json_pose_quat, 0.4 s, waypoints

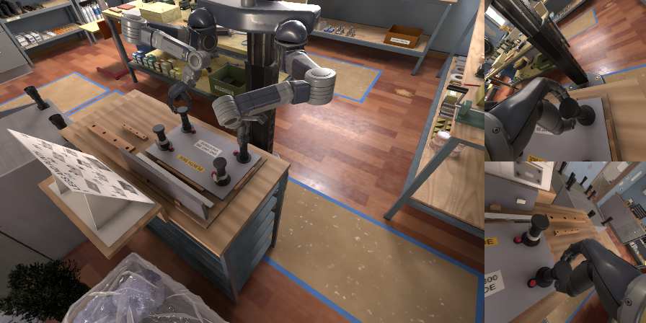R 387 -155 999, 0 0 -100, 52 -85 0, 42, tips 15 16 124, 24 72 125, 6 74 126, -10 43 56, -22 42 51. L 431 176 999, 0 1 -100, 96 28 0, 42, tips 15 -17 124, 24 -75 125, 7 -73 125, -10 -43 56, -22 -42 51. Base. Camera 1001 509 1605, -57 -34 -75, -48 88 -4
{"right": {"position": [0.387, -0.155, 0.999], "rotation": [0.001, 0.963, 0.271, 0.000], "gripper": 0.042, "thumb": [0.015, 0.016, 0.124], "index": [0.024, 0.072, 0.125], "middle": [0.006, 0.074, 0.126], "ring": [-0.010, 0.043, 0.056], "little": [-0.022, 0.042, 0.051]}, "left": {"position": [0.431, 0.176, 0.999], "rotation": [0.003, -0.599, -0.801, -0.001], "gripper": 0.042, "thumb": [0.015, -0.017, 0.124], "index": [0.024, -0.075, 0.125], "middle": [0.007, -0.073, 0.125], "ring": [-0.010, -0.043, 0.056], "little": [-0.022, -0.042, 0.051]}, "base": [0.000, 0.000, 0.000]}

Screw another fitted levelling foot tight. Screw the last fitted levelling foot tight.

{"right": {"position": [0.387, -0.154, 0.999], "rotation": [0.001, 0.918, 0.397, -0.001], "gripper": 0.052, "thumb": [0.015, 0.011, 0.124], "index": [0.024, 0.080, 0.126], "middle": [0.006, 0.081, 0.126], "ring": [-0.010, 0.042, 0.058], "little": [-0.021, 0.041, 0.052]}, "left": {"rotation": [0.000, -0.493, -0.870, -0.002], "gripper": 0.053, "thumb": [0.015, -0.011, 0.124], "index": [0.024, -0.081, 0.126], "middle": [0.007, -0.080, 0.125], "ring": [-0.010, -0.042, 0.058], "little": [-0.022, -0.041, 0.052]}}
